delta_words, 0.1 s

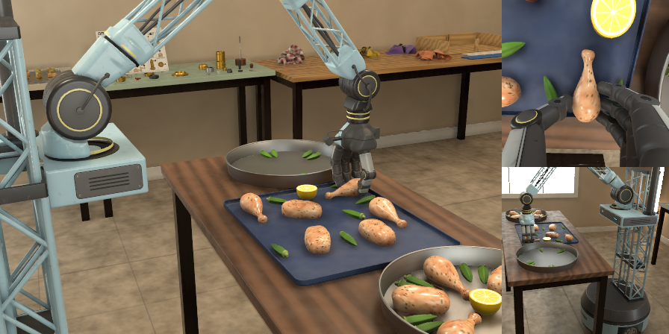R 267 569 1559, -1 100 3, -36 -3 93, 45, tips 0 -33 176, 30 28 177, 0 35 178, -30 30 177. Base. Camera 604, -1 31 95, 100 3 0

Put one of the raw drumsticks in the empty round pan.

R up 8 close 14t500510498i500499500m500489498r500496499 B500500500
